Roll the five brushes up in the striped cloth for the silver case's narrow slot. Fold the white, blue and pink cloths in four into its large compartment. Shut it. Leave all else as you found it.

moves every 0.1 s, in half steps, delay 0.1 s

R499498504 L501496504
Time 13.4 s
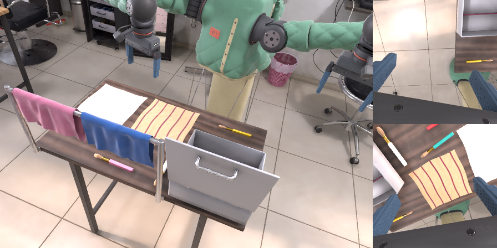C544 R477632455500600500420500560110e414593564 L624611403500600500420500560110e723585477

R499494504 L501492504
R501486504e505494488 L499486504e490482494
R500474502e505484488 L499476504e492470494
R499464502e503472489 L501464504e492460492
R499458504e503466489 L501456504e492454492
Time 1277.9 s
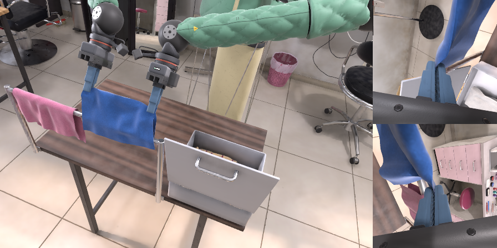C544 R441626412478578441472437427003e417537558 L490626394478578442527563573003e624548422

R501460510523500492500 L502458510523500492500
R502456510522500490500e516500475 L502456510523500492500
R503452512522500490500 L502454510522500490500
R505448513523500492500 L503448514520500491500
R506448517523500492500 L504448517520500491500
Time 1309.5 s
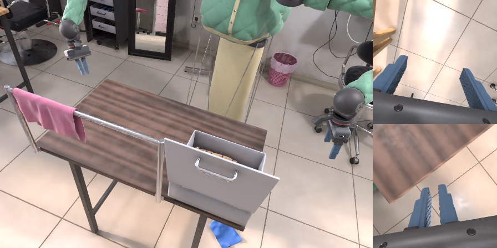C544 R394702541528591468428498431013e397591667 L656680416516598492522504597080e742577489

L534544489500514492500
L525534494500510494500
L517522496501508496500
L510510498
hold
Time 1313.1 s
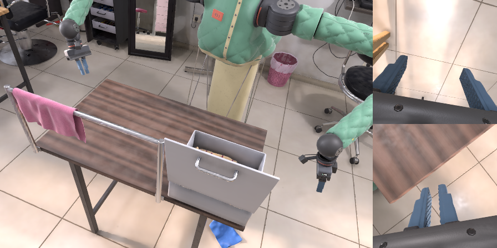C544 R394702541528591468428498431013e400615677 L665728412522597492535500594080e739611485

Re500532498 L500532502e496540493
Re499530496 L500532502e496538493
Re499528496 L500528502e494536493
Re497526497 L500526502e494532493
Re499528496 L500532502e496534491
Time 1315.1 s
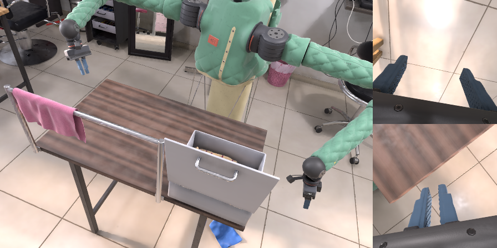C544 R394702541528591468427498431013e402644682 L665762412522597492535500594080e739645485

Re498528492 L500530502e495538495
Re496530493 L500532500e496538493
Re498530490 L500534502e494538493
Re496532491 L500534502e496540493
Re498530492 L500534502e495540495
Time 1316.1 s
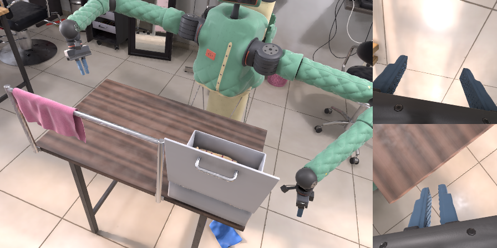C544 R394702540528590468427498431013e402661682 L665780412522597492535500594080e740665485

Re498526490 L501528504e497534495
Re496520491 L500520500e495528497
Re496520491 L501524504e495528495
Re496518491 L500518500e494522493
Re498514492 L500518500e494522493
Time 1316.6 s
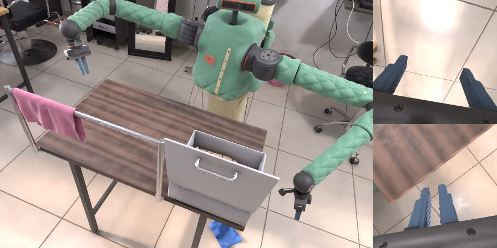C544 R394702541528591468428498431013e402667681 L665787412522597491535500594080e740673486

L500516502e496520493
R500498502e496512491 L500512502e495516497
Re496512491 L500506500e495510495
L500508500e496512493
L500504502e494510493
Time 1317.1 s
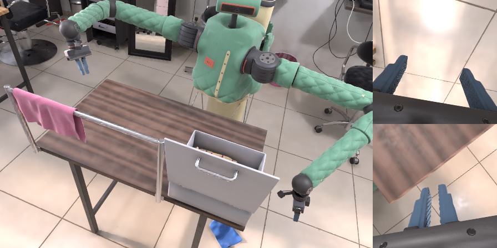C544 R394702541528591468428498431013e402671681 L665791412522597492535500594080e740677485

L500502502e497504495
Le496504493
hold
hold
hold
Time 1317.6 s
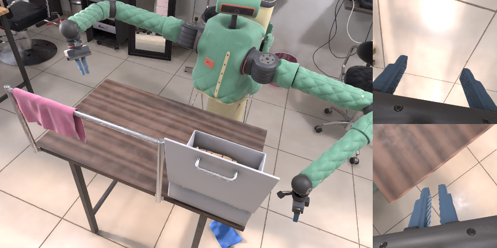C544 R394702541528591468428498431013e402671681 L665792412522597492535500594080e740678485

hold
L496510501502504501495
L490526501503508503500
L486544502503512505500
L484554502505514505495
L480566503508516506500
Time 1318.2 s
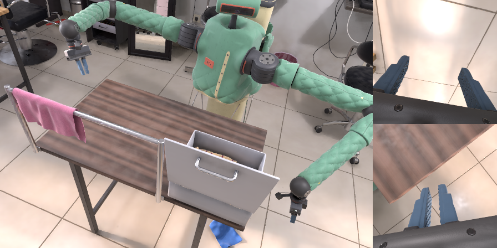C544 R394702541528590468427498431013e402671681 L663796412520598492538499592075e738679482

L476574502508520508495
L474578505509520510500
L472582505509520510495
L473582507509520510500
L474580511509522510500
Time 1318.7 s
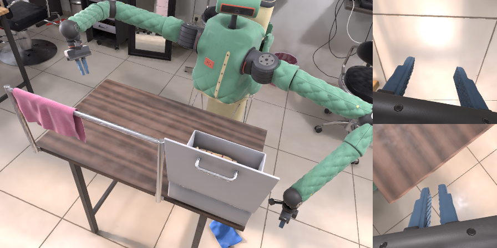C544 R394702540528591468428498431013e402671681 L657818413512599498555496584060e730683471

L474580511506520509500
L472580511504516507500
L470578512504514507500
L470578514504514507500e447540454
L471582516504514507500e443540453
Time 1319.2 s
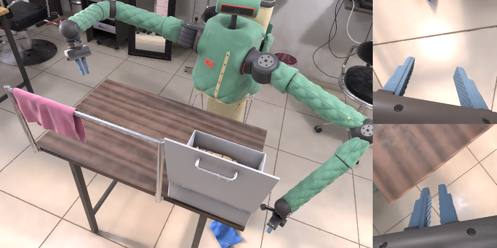C544 R394702540528591468428498431013e402671681 L649840415504600503568495573060e719692459

L468580512501514506500
L469580516503514505500
L470578518504514507500
L470574518504514507500
L470570518501514506500
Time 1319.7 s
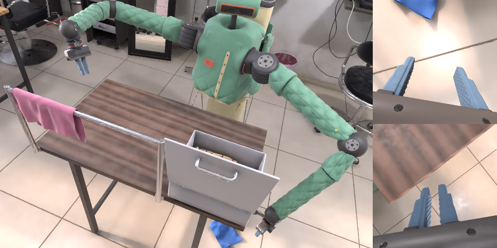C544 R394702540528591468428498431013e402671681 L641862419499600506577497563060e705704449

L473562515501512504500
L477556514501510504500e451542479
L478546512501508504500
L481538513501506504500
L488528509501504504500
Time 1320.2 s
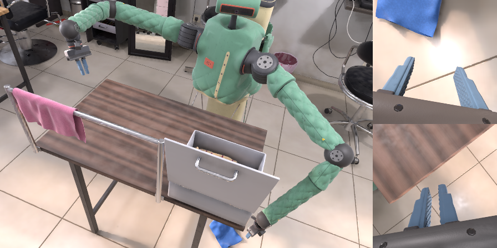C544 R394702541528591468428498431013e402672681 L634879423495600508584499555060e694715444

L491520506500504502500
L495510503
hold
hold
hold
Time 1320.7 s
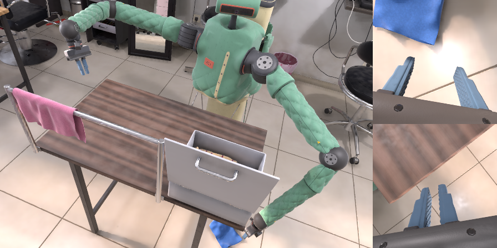C544 R394702541528590468428498431013e402672681 L632884425494599509585500552060e690719443

hold
hold
L498498500
L498498499
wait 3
L501500506497500503495
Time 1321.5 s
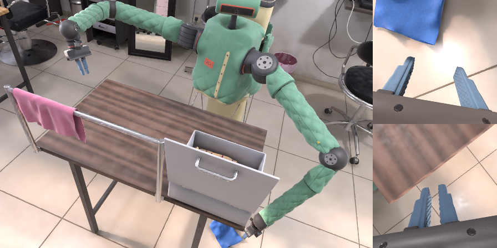C544 R394702541528590468428498431013e402672681 L632884424494599509585500553060e690719443

L503504512494500508500
L504508516490500511500
L503512518487500514495
L501514520486502516500
L502516522484502519495
